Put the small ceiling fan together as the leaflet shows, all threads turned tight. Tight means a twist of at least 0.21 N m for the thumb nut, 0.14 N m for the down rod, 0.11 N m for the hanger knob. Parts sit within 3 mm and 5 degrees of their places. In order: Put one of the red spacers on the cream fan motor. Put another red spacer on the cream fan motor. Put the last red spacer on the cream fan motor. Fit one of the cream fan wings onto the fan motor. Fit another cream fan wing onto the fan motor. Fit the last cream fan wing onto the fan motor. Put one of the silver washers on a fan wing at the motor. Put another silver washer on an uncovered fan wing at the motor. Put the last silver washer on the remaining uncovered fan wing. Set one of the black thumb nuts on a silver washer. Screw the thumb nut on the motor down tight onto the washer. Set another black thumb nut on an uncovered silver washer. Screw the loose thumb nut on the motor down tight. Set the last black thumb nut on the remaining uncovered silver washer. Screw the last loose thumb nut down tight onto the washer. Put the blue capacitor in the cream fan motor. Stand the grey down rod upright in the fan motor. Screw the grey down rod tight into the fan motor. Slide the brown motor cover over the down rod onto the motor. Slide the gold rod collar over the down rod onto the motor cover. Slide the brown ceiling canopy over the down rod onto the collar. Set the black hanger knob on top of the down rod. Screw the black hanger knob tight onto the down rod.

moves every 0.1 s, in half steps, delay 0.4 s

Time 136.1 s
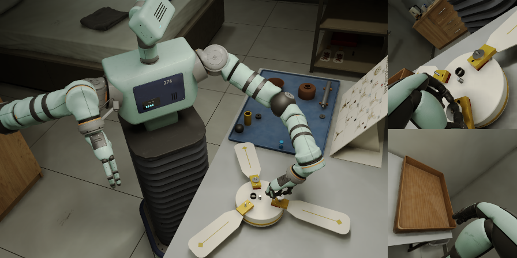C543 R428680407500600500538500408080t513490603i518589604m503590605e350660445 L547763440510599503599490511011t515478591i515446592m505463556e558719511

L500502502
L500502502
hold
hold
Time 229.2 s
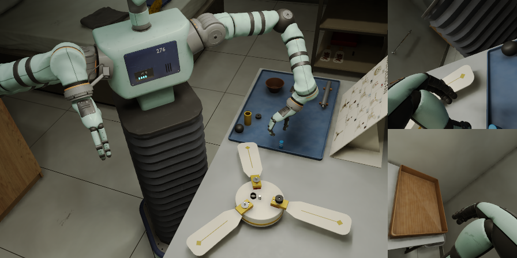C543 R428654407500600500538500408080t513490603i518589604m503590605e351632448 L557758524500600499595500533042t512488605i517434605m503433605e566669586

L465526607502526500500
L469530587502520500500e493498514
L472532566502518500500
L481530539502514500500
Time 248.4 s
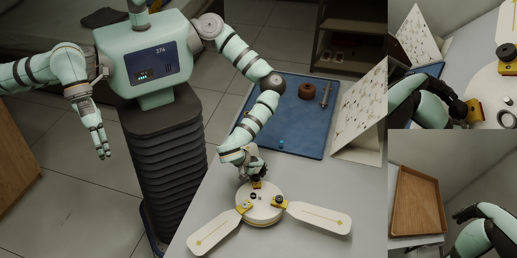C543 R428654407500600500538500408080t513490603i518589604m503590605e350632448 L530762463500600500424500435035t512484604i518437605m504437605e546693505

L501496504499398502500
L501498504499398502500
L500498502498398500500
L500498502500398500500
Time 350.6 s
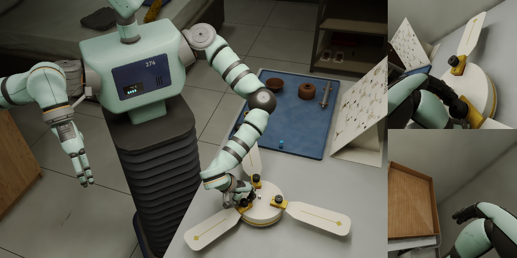C543 R422654387500600500539500408080t513490603i518589604m503590605e344632428 L517763437500600500421500438035t513485604i518437605m503436605e533689478

L501496504500400500500t500496500i500505500m500505500
L501496504498434502500t500499500i500501500
L500498502498480502500t501494499i500504499m500501499
L500498502500536500500t502487496i499509497m500502498
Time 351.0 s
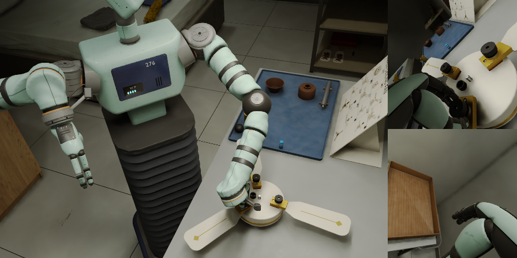C543 R422654387500600500539500408080t513490603i518589604m503590605e344632428 L516763436501600500490500401027t512480604i518441605m503441605e531688476

L500498502500580500500t502485496i499510497m500503498
L498498502500600500500t501488497
L498498502500604498500t500485496i500512497m500505499e498500498
L499500504500604500500t500484495i500514496
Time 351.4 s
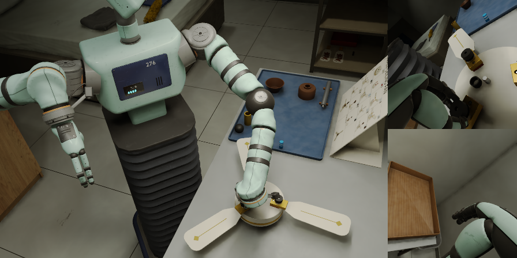C543 R422654387500600500539500408080t513490603i518589604m503590605e344632428 L517763437500600500525500403022t512479604i518443606m503444605e532688476

L501500504500606500500t499485496i500512497
L500500502500606500500t500494499i499505499m500501500
L500500502500602500500t500501500i499499500m500499500
L498500502500570500500i499498500m500498500
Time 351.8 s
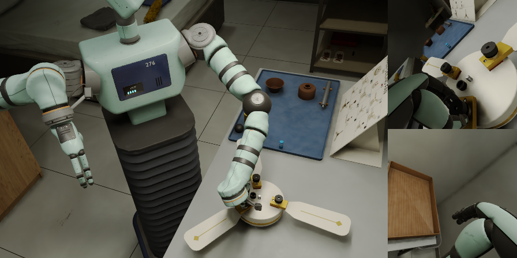C543 R422654387500600500539500408080t513490603i518589604m503590605e344632428 L517763436500600500453500412020t514477604i518443605m503445604e531689476

L498500502500528500500t500502500i500498500m500498500
Lt499502500i500498500m500497500
Lt499504500i500496500m500496500
Lm500496500
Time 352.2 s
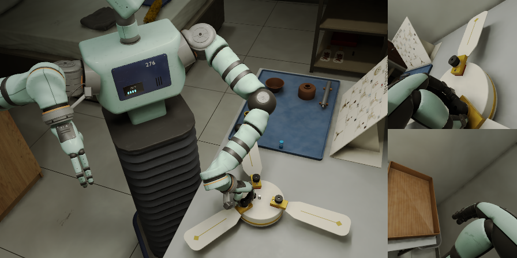C543 R422654387500600500539500408080t513490603i518589604m503590605e344632428 L517763437500600500405500468022t515479604i518442606m503445605e537692483

Lt499503500m500496500
Lt499502500
L500496502498490500500m501498500
L500494502498450500500t499501500
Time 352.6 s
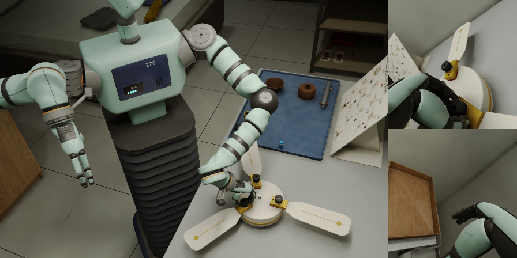C543 R422654387500600500539500408080t513490603i518589604m503590605e344632428 L516763436500600501404500474029t514481604i517439606m503441605e537693483

L502492502500412500500
L500494500500396500500t499501500
L498496500500394500500
L500496502500394500500
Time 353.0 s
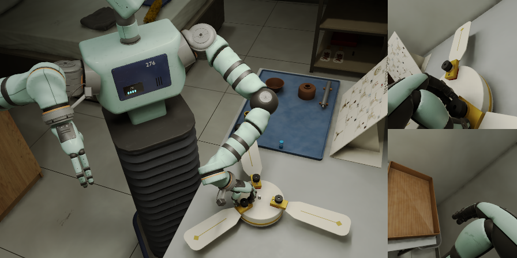C543 R422654387500600500539500408080t513490603i518589604m503590605e344632428 L516763437500600500406500465033t514484604i517437606m503438605e536691481

L501496504500394500500
L501496504500396500500
L503496503500396500500t500497500i500504499m500503500
L503496503498394502500t500491500i500506499m500508500
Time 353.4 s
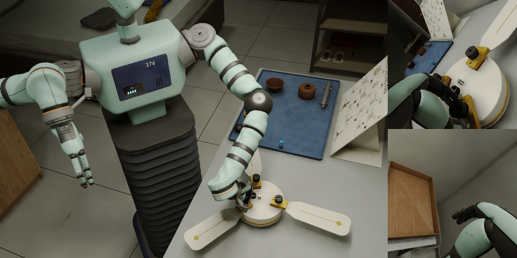C543 R422654387500600500539500408080t513490603i518589604m503590605e344632428 L516763436500600500458500409034t513484604i517437606m504437605e530688475

L501498504498394502500t500490500i500505500m500510500
L501498504500396500500t500496500i500504500m500504500e552498548
L501498504500406500500t500502500i500504500m500504500
L501498504498446500500i500502500m499500500
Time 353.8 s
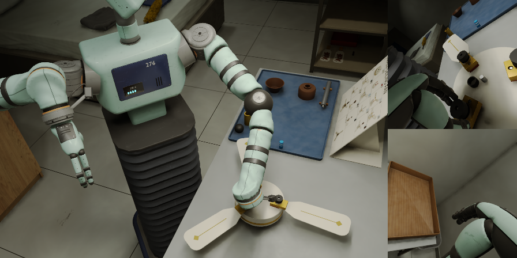C543 R422654387500600500539500408080t513490603i518589604m503590605e344632428 L516762436501600500537500407032t513483604i517439605m504439605e535688479

L501498504498486500500t502489498i500506499m500503499
Lt503478493i500512496m500507497
L498498502t503476492i499514495m501508497
Lt502481494i499511496m500507497
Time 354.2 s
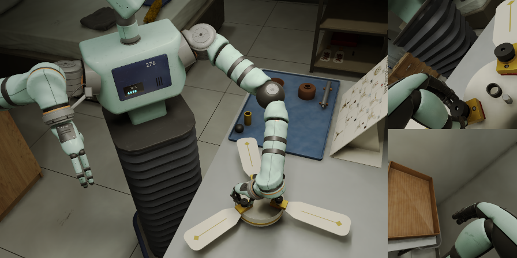C543 R422654387500600500539500408080t513490603i518589604m503590605e344632428 L517763436501600501590500456023t512480605i518443605m504445605e545688488

Li499512497m500507498
L499500504t503479493i500513496m500508497
L498502502500502500500t504476492i499515495
L498504502500508500500t504474490i499516494m501509496
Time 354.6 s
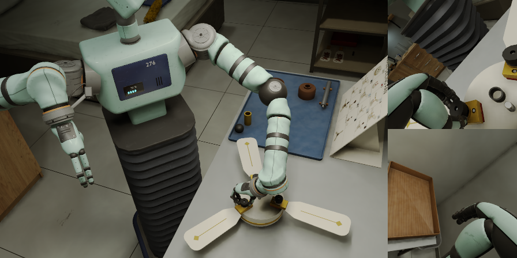C543 R422654387500600500539500408080t513490603i518589604m503590605e344632428 L517763436500600500590500457019t512477604i518444605m504446605e545688489

L498504502500516500500i499516494m501509497
L498504502500532500500m501508497
L499504504500548500500
L501504504500554500500
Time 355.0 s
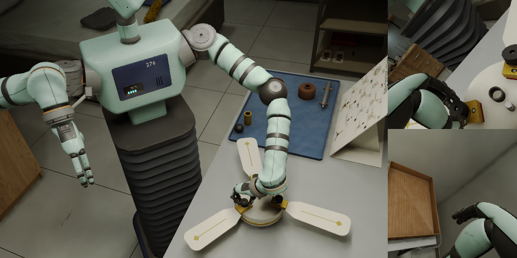C543 R422654387500600500539500408080t513490603i518589604m503590605e344632428 L517763436500600500590500456019t512477604i518445605m503446605e544688488

L501504504500550500500
L501502504500532500500
hold
hold
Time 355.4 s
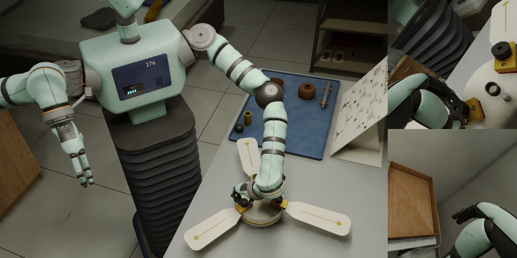C543 R422654387500600500539500408080t513490603i518589604m503590605e344632428 L517763436500600500574500433018t513477604i518445605m504447604e539689483

L501504504500520500500
L501504504500536500500t500475490e475498479
L501504504502526500500
hold
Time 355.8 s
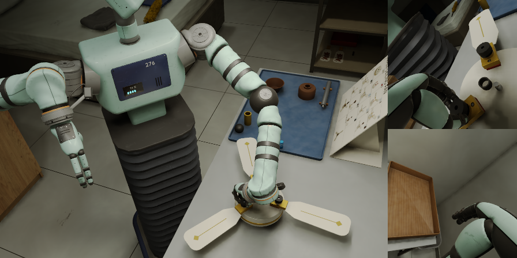C543 R422654387500600500539500408080t513490603i518589604m503590605e344632428 L517763436500600500561500421018t514477604i518444605m504447604e537689481

L501504504500504498500
hold
Lt499475490i499517494
L501504504500504502500
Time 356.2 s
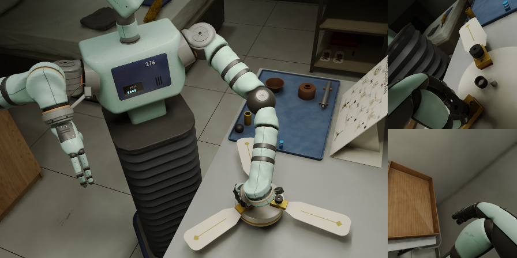C543 R422654387500600500539500408080t513490603i518589604m503590605e344632428 L516763436500600500547501412018t515477604i518444605m504447604e534688478

L501504504500520502500
L501504504500534500500
L501504504500526500500
hold
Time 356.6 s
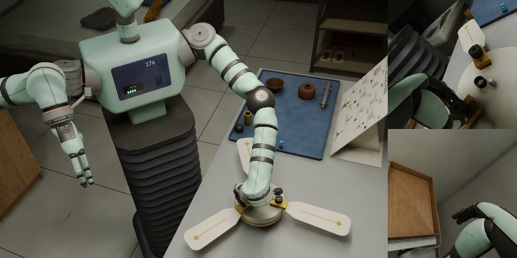C543 R422654387500600500539500408080t513490603i518589604m503590605e344632428 L516763436500600500545500411018t514477604i518444605m504447604e533688478

Lt498475490
hold
L503504503500506500500
L501504504500536500500
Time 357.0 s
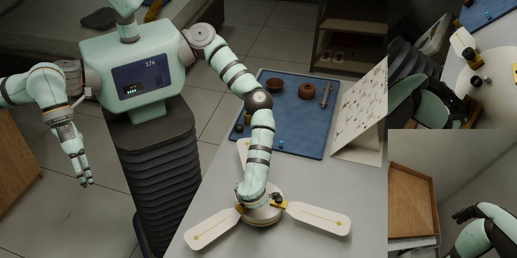C543 R422654387500600500539500408080t513490603i518589604m503590605e344632428 L516763436500600500530500405018t514477604i517444605m504447604e532688477

L501504504500562500500
L501504504500546500500
hold
hold
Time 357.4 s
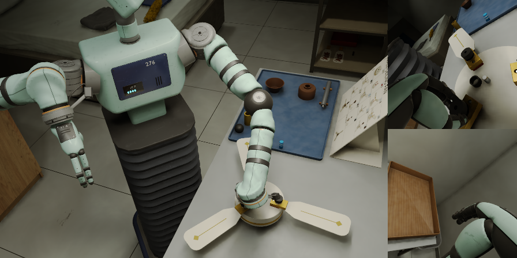C543 R422654387500600500539500408080t513490603i518589604m503590605e344632428 L517763436500600500525500403018t512476604i517444605m504447604e531688476

L503504503500516500500
L503504503500528500500
L500504502500520500500
hold
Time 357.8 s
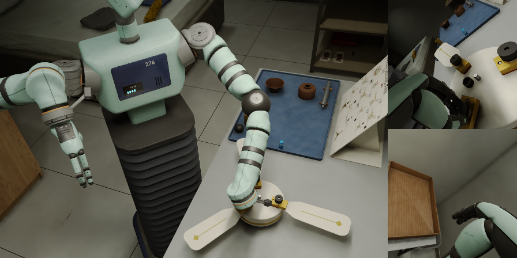C543 R422654387500600500539500408080t513490603i518589604m503590605e344632428 L516763436500600500500500400018t513476604i517444605m504447604e530688475

hold
L503504503498514500500
L503504503498526500500
L502504502500520500500
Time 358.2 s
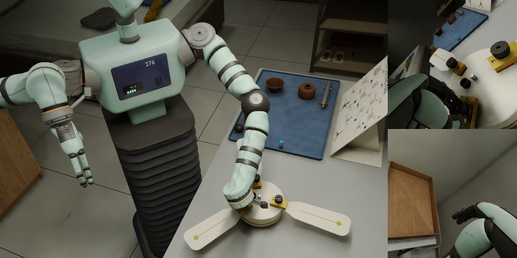C543 R422654387500600500539500408080t513490603i518589604m503590605e344632428 L516763436500600501487501401018t513476604i517444605m504447604e529688475

hold
hold
hold
L502504502500516500500
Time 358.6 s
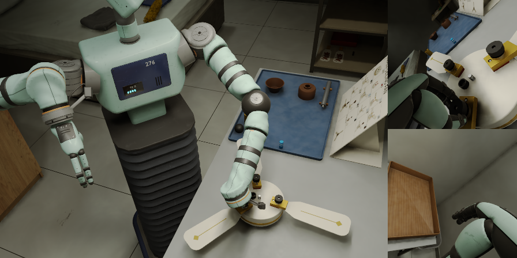C543 R422654387500600500539500408080t513490603i518589604m503590605e344632428 L516763436500600500476500403018t513476604i517444605m504447604e530689475

L502504502500526500500
L502504502498520500500
hold
L502504502500502500500t498476491m500507498
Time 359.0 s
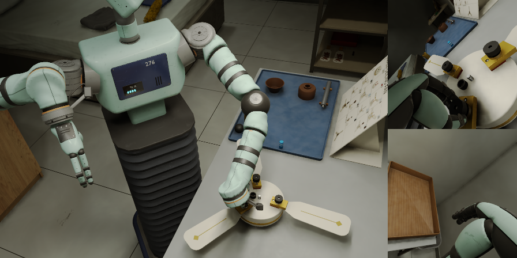C543 R422654387500600500539500408080t513490603i518589604m503590605e344632428 L516763436500600501471500404018t513476604i517444605m504447604e529689475

hold
hold
L502504502500516500500
L500504502500526500500
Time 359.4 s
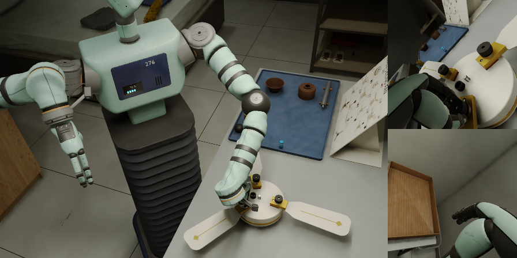C543 R422654387500600500539500408080t513490603i518589604m503590605e344632428 L516763436500600500463500407018t513476604i517444605m503447604e530689476

L500504502498520500500
hold
L502504502
hold
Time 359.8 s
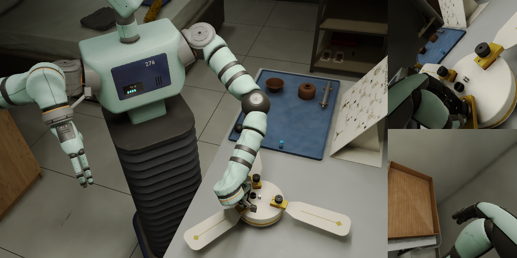C543 R422654387500600500539500408080t513490603i518589604m503590605e344632428 L516763436500600501455501411018t512476604i517444605m503448605e530689476

L502504502500504500500
L502504502500514500500t498477491m501505498
L502504502500524500500
L502504502500520500500
hold
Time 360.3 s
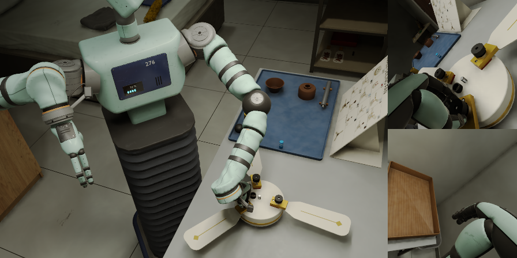C543 R422654387500600500539500408080t513490603i518589604m503590605e344632428 L516763437500600500452500412017t512476604i517444605m503448604e530689476

hold
L502504502498514500500t497476491
L502504502498526500500
L502504502500520500500
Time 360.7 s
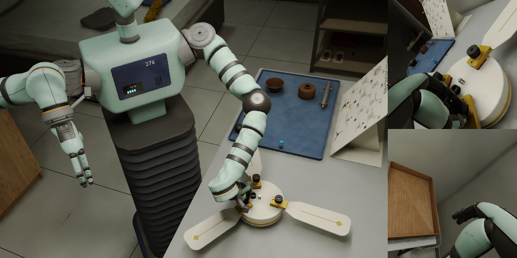C543 R422654387500600500539500408080t513490603i518589604m503590605e344632428 L516763437500600501442500418017t512476604i517444605m503448604e531689477

hold
hold
L502502500500492500500t498487496i500509497m500503499
L502502500500480500500t500501500i500501500m500501500
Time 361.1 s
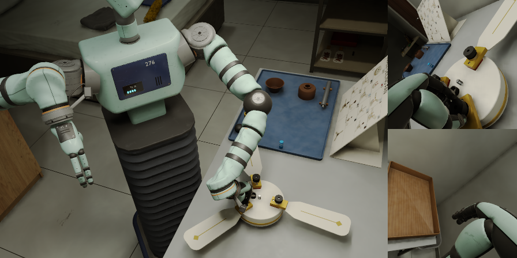C543 R422654387500600500539500408080t513490603i518589604m503590605e344632428 L516763437500600500434500425017t512476604i517444605m503448604e532690477

L502500502498478500500i500499500m500499500
L502498502498482500500t500502500i500499500m500499500
L502496502500486500500t500501500i500498500m500498500
L500494502500490500500t500502500i500497500m500497500
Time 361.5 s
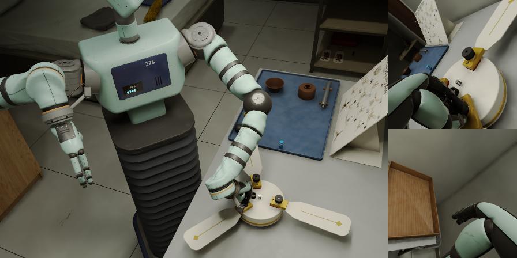C543 R422654387500600500539500408080t513490603i518589604m503590605e344632428 L516763437500600501437501422018t512476604i517443605m503447604e531689477

L500494502t501508500i500492500m500490500
Lt501507500i500494500m501489500
Lt501505500i501497500m501493500
hold
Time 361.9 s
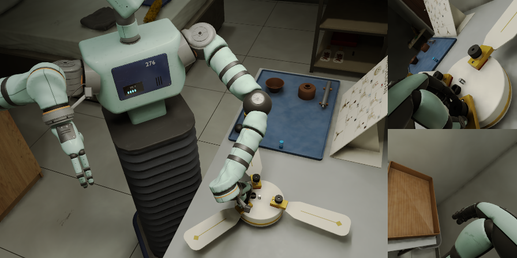C543 R422654387500600500539500408080t513490603i518589604m503590605e344632428 L517763436500600500447501415023t512479604i517441605m503445605e531689476

L500496502500494500500t500499500i501502500m500502500
L500498502500462500500t500495500i500502500m500501500
L500498502500430500500t500499500i500501500
L500496502498416500500t500496500i500502500
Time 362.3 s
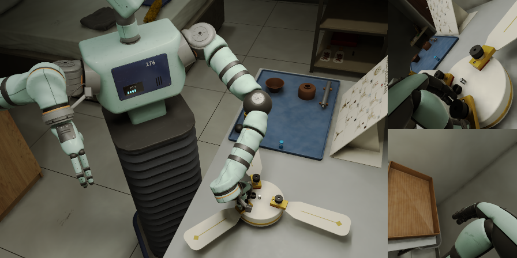C543 R422654387500600500539500408080t513490603i518589604m503590605e344632428 L517763436500600500448500414037t513485604i518435605m504435605e531688476

L500496502498414500500t500499500i500502500m500502500
L502498502500414500500t500493500i500508500m500507500
L503498503500414500500t500497500i500509500m500511500e522498514
L501498504500414502500t500497500i500504500
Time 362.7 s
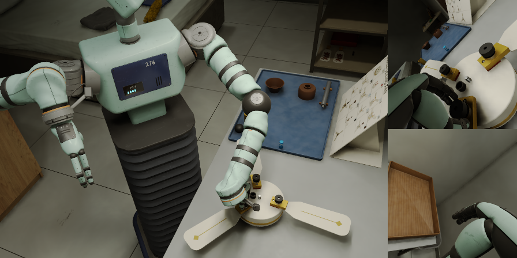C543 R422654387500600500539500408080t513490603i518589604m503590605e344632428 L517763436500600500482500402034t513483604i518437605m504436605e530688476

L500496502498420502500t500502500i500499500m500504500
L500496502498452500500t500496499i499504499m500500499
L500498502500488500500t501486496i499511497m500503498
Lt502478493i499516495m500506497
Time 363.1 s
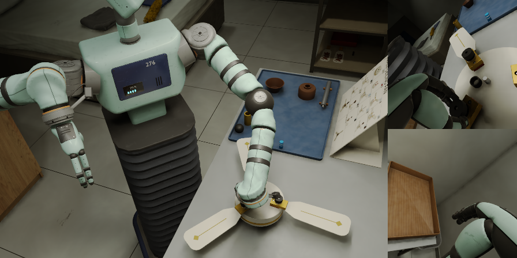C543 R422654387500600500539500408080t513490603i518589604m503590605e344632428 L517763436501600500547500411023t513479604i518443605m504444605e535688479

Lt502484495i499513496
hold
Lt501484495i499514496
L498498502t501481494i500516495m500506498
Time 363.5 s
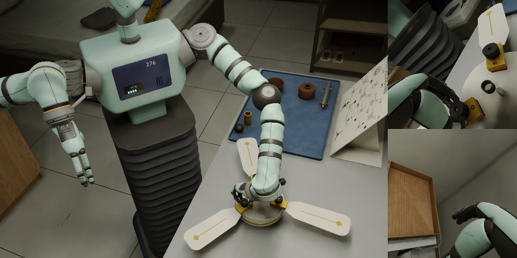C543 R422654387500600500539500408080t513490603i518589604m503590605e344632428 L517763436500600500570500429021t513477604i518443605m504444605e538688482

L498502502t501485496i500513496m500505499
L498502502500506500500m500504499
L500504502500516500500t501483495i499514496
L500504502500532500500t501480493i499515495m501505498
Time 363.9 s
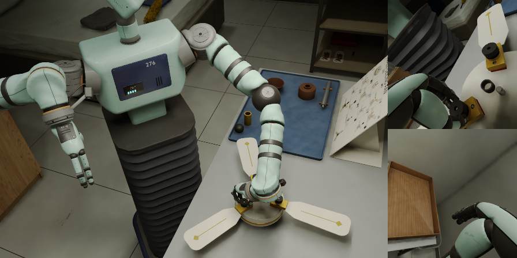C543 R422654387500600500539500408080t513490603i518589604m503590605e344632428 L517763436500600500570500428019t513477604i517444605m503445604e538688482

L500502502500546500500t501478492i499517494
L500504502500554500500t500476491i499518493m501506498
L500504502500554500500
L501502504500534500500t496478491
